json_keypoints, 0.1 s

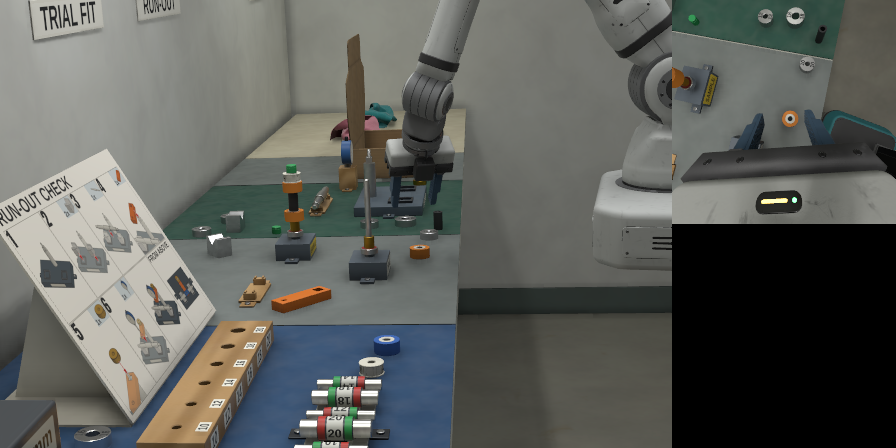R 489 -14 111, 23 -45 -87, -90 -44 -1, 58. Camera 87 1788 514, 28 -93 -23, -96 -28 -5
{"arm": {"points": [461.8, 39.8, 215.0, 524.3, 3.5, 111.6, 454.3, -30.9, 110.8]}}

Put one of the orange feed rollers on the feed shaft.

{"arm": {"points": [455.7, 31.5, 184.7, 519.1, -3.4, 81.4, 450.0, -39.5, 80.5]}}
